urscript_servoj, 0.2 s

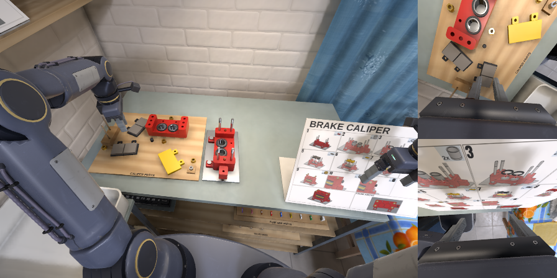R joints -33 13 -65 95 -5 69 -37, 382 -420 992, 0 0 -100, 12 -99 0, 100. L joints 11 19 -12 84 -15 70 -80, 448 421 968, 0 0 -100, -88 -47 0, 26. Torso joints 453. Base. Head 12 50. Camera 47 16 1462, 62 13 -77, 20 -98 0
servoj([-0.5674, 0.2345, -1.1407, 1.6542, -0.0927, 1.1991, -0.6379]) # right
rq_move(23) # right
servoj([0.1924, 0.3294, -0.2123, 1.4689, -0.2705, 1.2249, -1.3936]) # left
rq_move(196) # left
set_torso([0.453])
set_base([0.000, 0.000, 0.0000])
set_head([0.2032, 0.8781])

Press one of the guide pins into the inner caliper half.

servoj([-0.5678, 0.2346, -1.1407, 1.6553, -0.0931, 1.1980, -0.6370]) # right
servoj([0.2138, 0.3407, -0.2153, 1.4413, -0.2626, 1.2346, -1.4221]) # left
set_base([0.000, 0.000, 0.0001])
